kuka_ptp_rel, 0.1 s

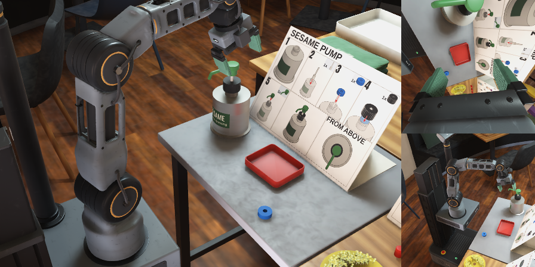R joints -16 -1 91 -7 72 101, 473 93 301, 33 -3 -94, 94 11 32, 94. Torso joints 343. Base. Camera -174 -798 885, 41 69 -60, 86 -52 -1

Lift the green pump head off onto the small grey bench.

PTP_REL {A1 -0.71, A2 1.84, A3 -2.50, A4 1.66, A5 -0.12, A6 8.29}
